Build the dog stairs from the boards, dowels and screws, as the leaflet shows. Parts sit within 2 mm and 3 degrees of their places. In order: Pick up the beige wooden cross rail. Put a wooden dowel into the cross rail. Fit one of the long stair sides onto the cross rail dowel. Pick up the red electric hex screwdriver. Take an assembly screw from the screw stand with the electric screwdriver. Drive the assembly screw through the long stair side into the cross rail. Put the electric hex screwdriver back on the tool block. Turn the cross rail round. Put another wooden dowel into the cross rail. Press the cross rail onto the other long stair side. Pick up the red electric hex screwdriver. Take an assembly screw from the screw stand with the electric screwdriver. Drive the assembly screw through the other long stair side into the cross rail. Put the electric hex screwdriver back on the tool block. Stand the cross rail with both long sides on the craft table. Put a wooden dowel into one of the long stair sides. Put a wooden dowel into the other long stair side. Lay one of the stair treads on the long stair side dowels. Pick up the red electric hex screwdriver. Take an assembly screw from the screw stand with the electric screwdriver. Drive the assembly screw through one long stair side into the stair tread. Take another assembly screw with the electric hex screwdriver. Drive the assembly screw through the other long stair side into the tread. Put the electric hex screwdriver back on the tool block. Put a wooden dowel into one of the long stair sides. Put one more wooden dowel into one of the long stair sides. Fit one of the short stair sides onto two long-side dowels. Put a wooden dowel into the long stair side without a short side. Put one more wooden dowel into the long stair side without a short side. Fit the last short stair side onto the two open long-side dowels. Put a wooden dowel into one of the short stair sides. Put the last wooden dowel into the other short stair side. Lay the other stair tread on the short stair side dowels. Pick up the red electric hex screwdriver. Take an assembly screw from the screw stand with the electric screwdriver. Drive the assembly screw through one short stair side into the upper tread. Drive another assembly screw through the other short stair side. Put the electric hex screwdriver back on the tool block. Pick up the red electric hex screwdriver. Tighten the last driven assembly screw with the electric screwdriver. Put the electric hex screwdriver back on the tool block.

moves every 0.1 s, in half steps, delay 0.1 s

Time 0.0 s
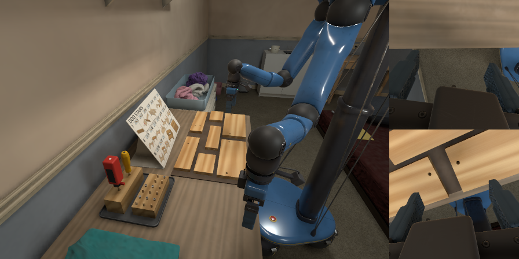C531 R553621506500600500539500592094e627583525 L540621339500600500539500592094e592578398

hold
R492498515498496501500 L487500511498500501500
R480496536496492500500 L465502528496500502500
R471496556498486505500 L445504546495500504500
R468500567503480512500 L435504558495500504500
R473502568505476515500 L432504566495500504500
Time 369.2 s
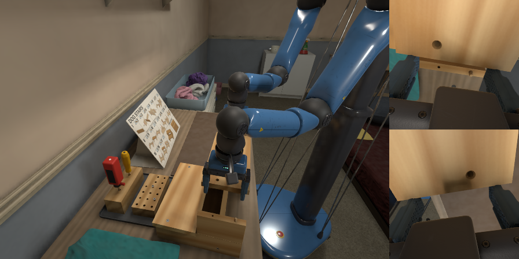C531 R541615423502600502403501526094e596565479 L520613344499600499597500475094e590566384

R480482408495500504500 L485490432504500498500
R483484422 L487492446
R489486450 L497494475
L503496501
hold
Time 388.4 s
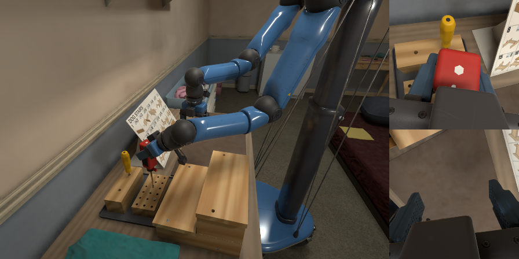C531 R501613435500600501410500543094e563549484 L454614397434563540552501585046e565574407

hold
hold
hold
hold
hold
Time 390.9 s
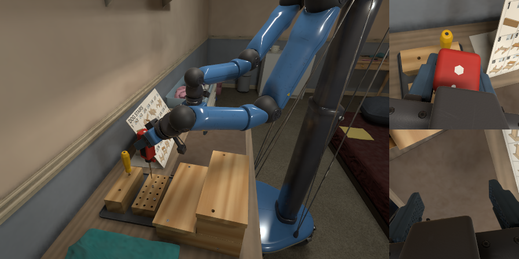C531 R501613435500600501410500543094e563549484 L453604397434564540553501585046e564574407

L502534499
L503532501
L503518501
hold
hold
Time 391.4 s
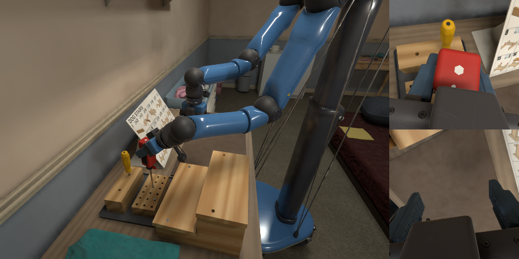C531 R501613435500600501410500543094e563549484 L453611397434564540553501585046e565574407

L503502501
L503506501
L502508499
L502508499
L502508499
L503508501
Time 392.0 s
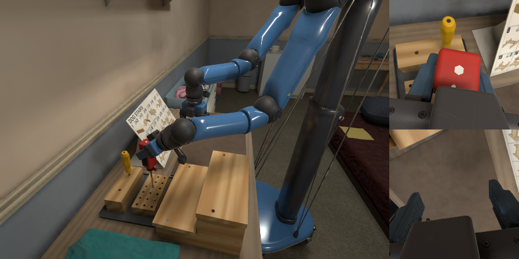C531 R501613435500600501410500543094e563549484 L453613397434564540553501585046e565574407

hold
L501508502
hold
hold
hold
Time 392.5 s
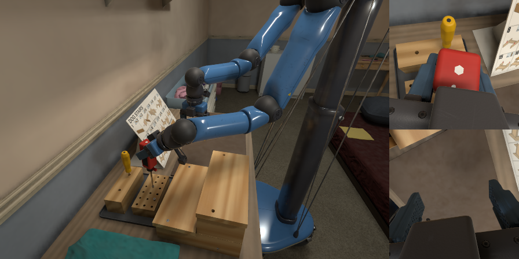C531 R501613435500600501410500543094e563549484 L454613397434563540552501585046e565574407

hold
hold
L503500501
L503494501
L501492502
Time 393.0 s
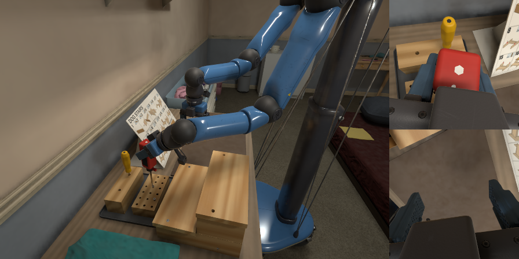C531 R501613435500600501410500543094e563549484 L454613397434563540553501585046e565574407

hold
hold
hold
L502500499
L501504497
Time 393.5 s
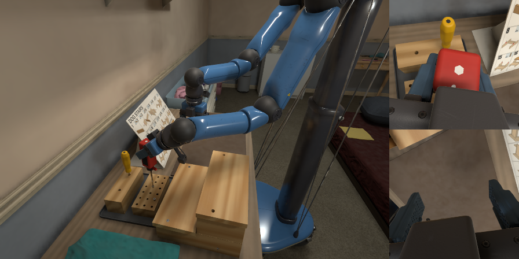C531 R501613435500600501410500543094e563549484 L454613397434564540553501585046e565574407

L499506498
L500506500
L503508501
hold
hold
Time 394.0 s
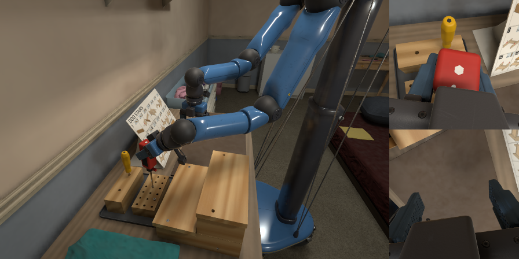C531 R501613435500600501410500543094e563549484 L454613396434563540553501585046e565574407

hold
hold
hold
hold
L503498501
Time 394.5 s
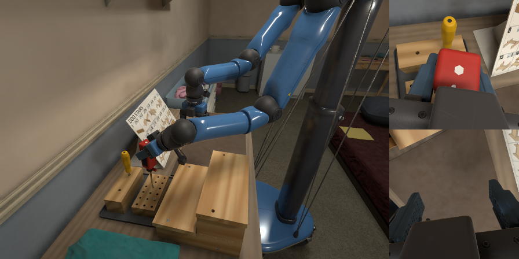C531 R501613435500600501410500543094e563549484 L453613396434563540552502585046e565574407

L503492501
L500490500
hold
hold
hold
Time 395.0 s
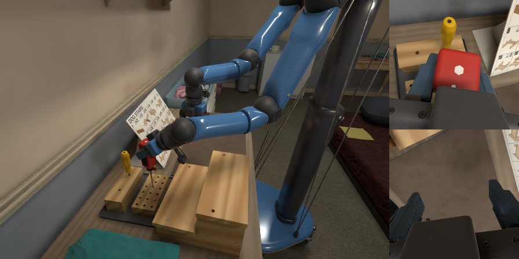C531 R500613434500600501410500543094e563549484 L453613396434564540553501585046e565574407

L502498504
L501502506
L501504506
L501506502
L502506499
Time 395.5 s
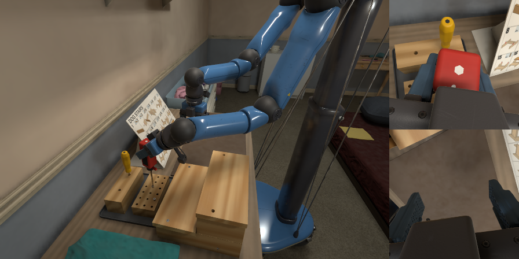C531 R501613435500600501410500543094e563549484 L453613397434564540553501585046e565575407

L502508499
hold
hold
hold
hold
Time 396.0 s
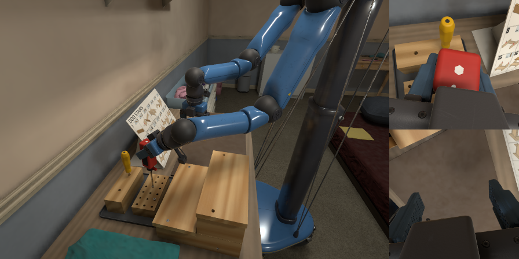C531 R501613435500600501410500543094e563549484 L454613397434563540553501585046e565574407

hold
L503508501
L503504501
L503496501
L501490502
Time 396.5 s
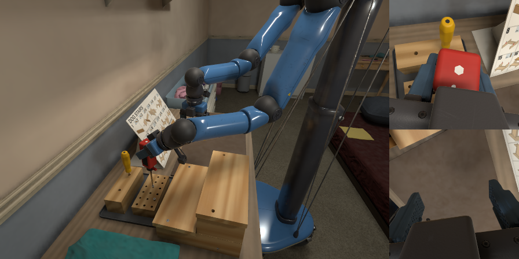C531 R501613435500600501410500543094e563549484 L454613397434563540553501585046e565574407

hold
hold
hold
L501498497
L499502494
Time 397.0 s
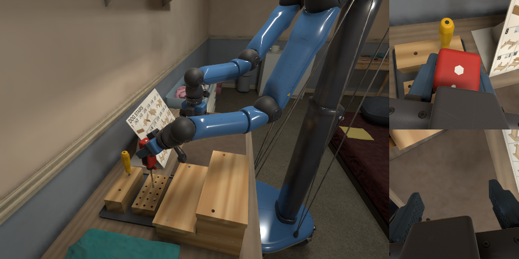C531 R501613435500600501410500543094e563549484 L453612398434564540553501585046e565574407

L499504494
L499504498
L500506500
L503508501
L503508501
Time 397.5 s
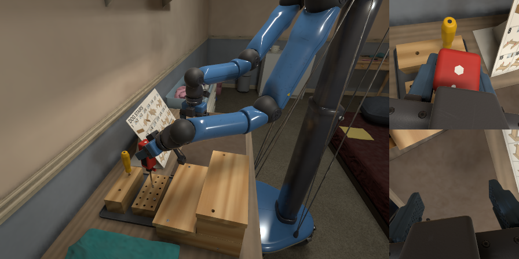C531 R501613435500600501410500543094e563549484 L453613396434564540553501585046e564574407

hold
hold
hold
hold
L503508501501500497500
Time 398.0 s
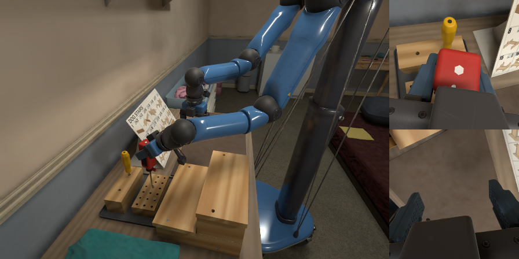C531 R501613435500600501410500543094e563549484 L453613396434563540552501585046e564574407

hold
hold
hold
hold
hold
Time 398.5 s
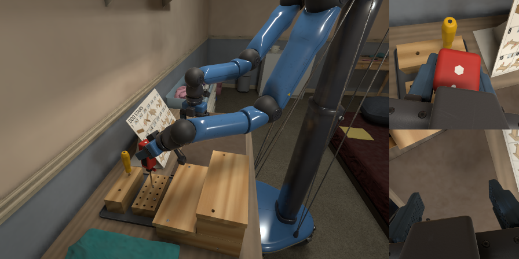C531 R501613435500600501410500543094e563549484 L453613396434563540552501585046e564574407

hold
L504502503
L504494505
L504484503
L503474501
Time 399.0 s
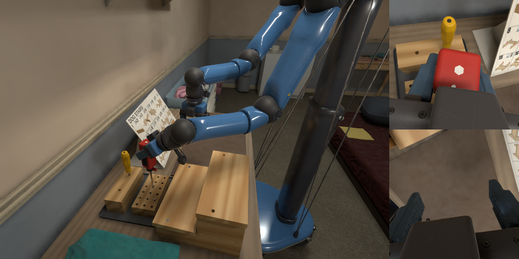C531 R501613435500600501410500543094e563549484 L453613397434564540552501585046e565574407

L503466501
L503464501
L500462500
L500460500
L500460500
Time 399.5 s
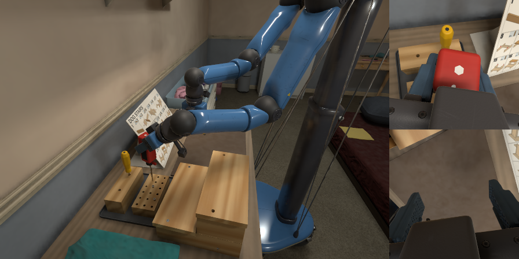C531 R501613435500600501410500543094e563549484 L454604397434564540552500585046e564574407

L500462500
L500476500
hold
L503496501
hold
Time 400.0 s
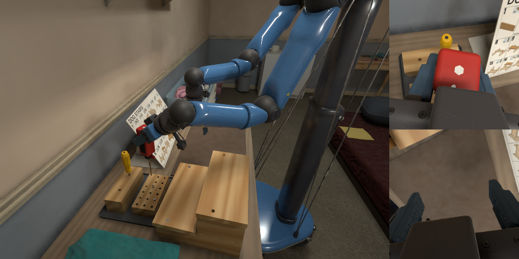C531 R501613435500600501410500543094e563549484 L453598397434564540552500585046e564574406

R500500500
R499504494493508499500
R498506486486516498500
R495508480480522496500
R492508479478524495500
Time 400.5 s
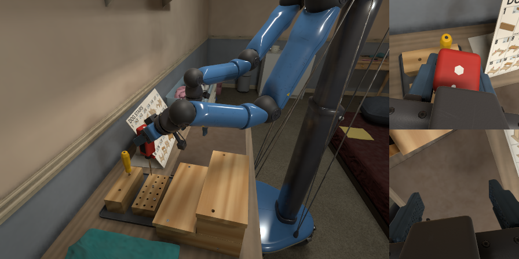C531 R500614433501600496413503549094e563549485 L454598397434564540552500585046e564574406

R491508477478526495500
R491506477478528495500
R490504480479528492500
R490502480479528492500
R490500480479526492500
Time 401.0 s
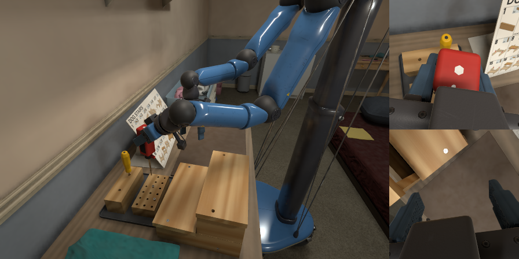C531 R498616427503597475428519567094e561549487 L454598397434564540552500585046e564574406

R490500483479526492500
R488498484480528492500
R488496484480528490500
R486494485480528490500
R486496489480528490500
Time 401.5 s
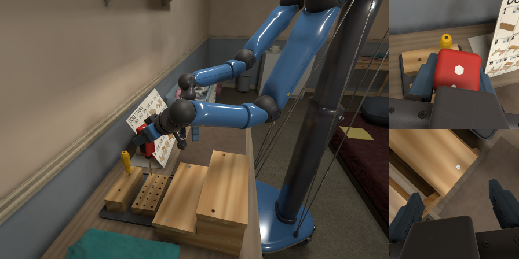C531 R494616422502590456450539577094e560550490 L454598397434564540552500585046e564574406

R484494490480528490500
R484492490481526489500
R482490491481526489500
R480490492481528489500
R480492496481528487500
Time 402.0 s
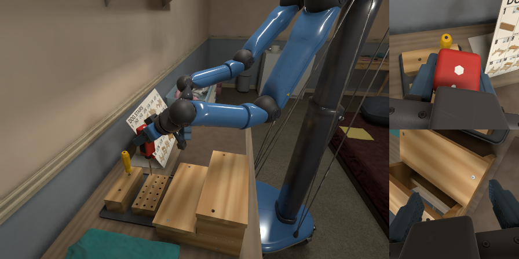C531 R489614418497581441476557579094e559551493 L454598397434564540552500585046e564574406

R480490496481528487500
R479490499482526486500
R478488500482526486500
R476488500482528486500
R479490501482528486500
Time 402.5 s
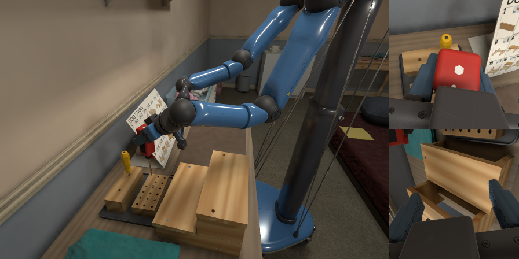C531 R483612418490570429504571570094e558552496 L454598397434564540552500585046e564574406

R478490504482526486500
R478490506482524486500
R481490507486520489500
R485494505489516492500
R492496502494510496500
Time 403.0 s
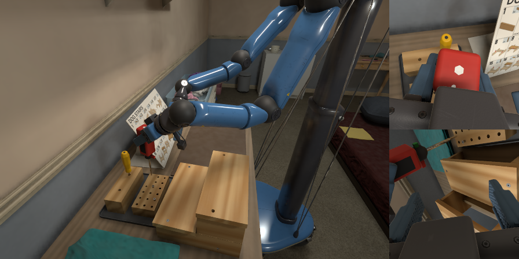C531 R477609419481560423529579554094e558553498 L454598397434564540552500585046e564574406

hold
hold
hold
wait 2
R504498503
hold
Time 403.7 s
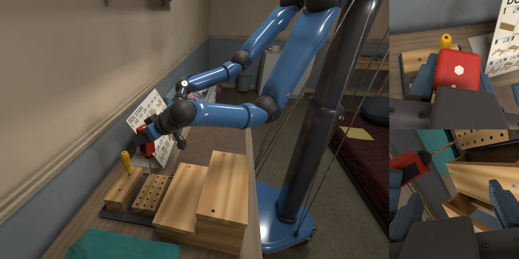C531 R476609419478559422533580551094e558553498 L454598397434564540552500585046e564574406

hold
hold
R502506499494508492500 L500512500
R502514499489516485500 L500528500
R502520499486520480500 L503534501
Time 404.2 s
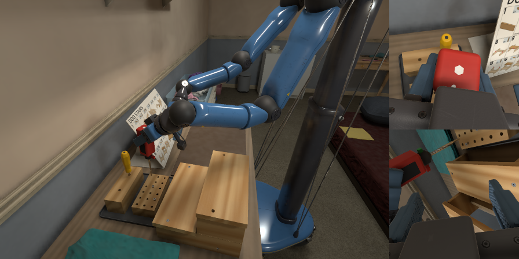C531 R476610419478557421538580547094e559554499 L453600397434564540553500585046e564574407

R504520498485522478500 L503532501
R504520498485524478500 L502532499
R504522500484526476500 L502528499
R504520500484526476500 L502516499
R504520500485524478500
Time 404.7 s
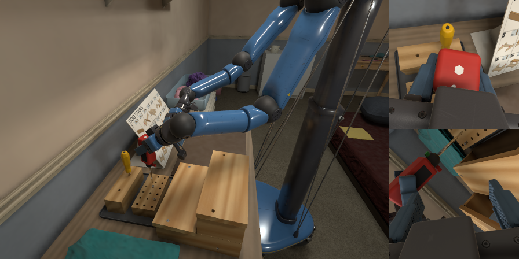C531 R477616418471551419563574524094e560555499 L453609397434564540553500585046e565574407

R503516501487520482500
R503512501489518485500
R503508501494510492500
hold
R500498500
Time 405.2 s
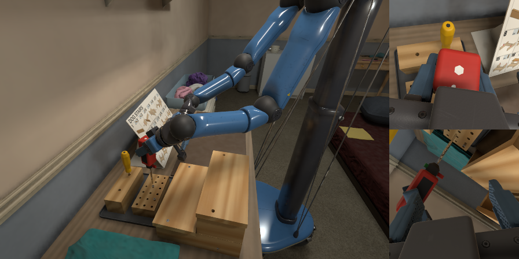C531 R477620418466548419574566508094e562556499 L453610397434564540552500585046e565574407

hold
L504498498
L512500488
L517504476
L515512480
L510520489
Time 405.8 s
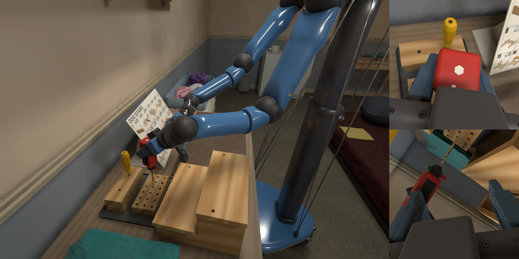C531 R477620418466548419574566508094e561556499 L455610394434564540552500585046e565575406

L505520496
L502518499
L500512500
L501510502
L503510501
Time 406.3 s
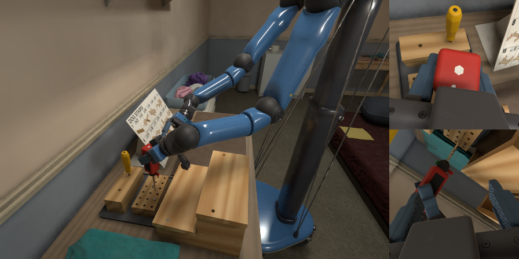C531 R477620418466548419574566508094e561556499 L456616392434564540552500585046e566574406

L503514501
hold
L500516500
hold
hold
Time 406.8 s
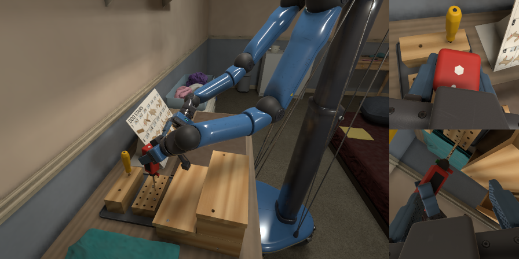C531 R478619419466548419574567508094e561556499 L456616392434563540552501585046e566574406

hold
hold
hold
L503504501
L501494502
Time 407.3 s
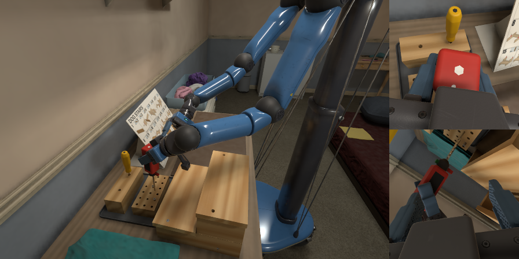C531 R478619419466548419574567508094e561556499 L456616392434563540552501585046e566574406

L500482500
L500474500
L503480501
hold
hold
